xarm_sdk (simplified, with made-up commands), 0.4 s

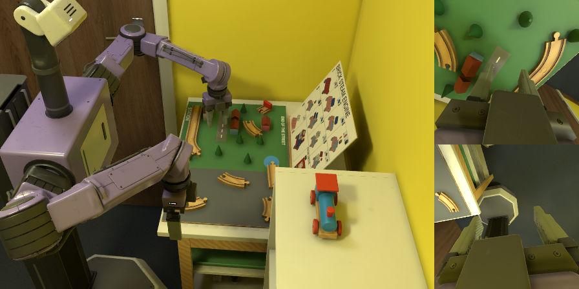R 383 -182 992, 0 0 -100, 0 -100 0, 94. L 410 419 830, -1 0 -100, -92 -40 1, 47. Base. Camera 562 -923 1882, -9 75 -65, 99 11 -1
right.set_servo_cartesian([382.7, -182.1, 992.1, 180.0, -0.1, 0.1])
right.set_gripper_position(850)
left.set_servo_cartesian([410.1, 418.8, 829.6, 179.5, 0.0, -66.4])
left.set_gripper_position(427)
base.move(0.0, 0.0, 0.0)

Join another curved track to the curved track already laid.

right.set_servo_cartesian([382.7, -182.3, 992.1, 180.0, 0.0, 0.1])
left.set_servo_cartesian([510.0, 483.4, 828.1, 179.9, -0.3, -64.5])
